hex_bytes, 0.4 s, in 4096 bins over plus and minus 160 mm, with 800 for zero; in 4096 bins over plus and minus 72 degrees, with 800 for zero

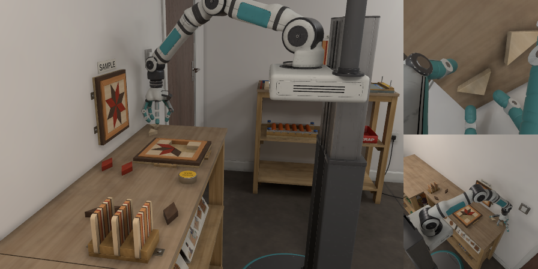R -207 417 1588, 0 100 0, -98 0 20, 69, tips 0 -42 147, 113 -37 129, 25 34 147, -25 34 147, -112 -37 130. Base. Camera 465, 0 30 95, 100 0 0

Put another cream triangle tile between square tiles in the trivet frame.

80780791C7F380280E906800800800800800800800800800800800800800800800800800800
